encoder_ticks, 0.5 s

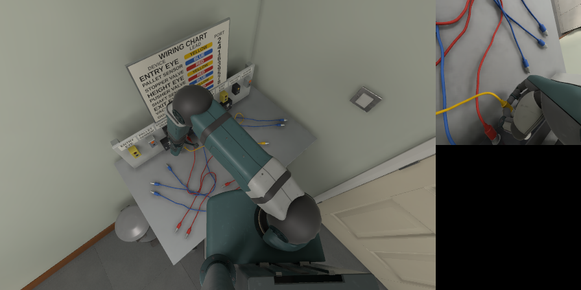R joints -43 66 93 2 -99, 483 349 49, 65 -20 -73, -49 62 -61, 3, tips 17 33 106, 18 58 108, 7 45 63. Torso joints 859. Camera 5 172 941, 47 -1 -88, -2 -100 0
1556,2800,3111,2075,918,3,17,33,106,18,58,108,7,45,63,859

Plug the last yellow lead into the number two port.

1555,2797,3126,2057,929,0,17,37,104,19,51,105,7,45,63,859
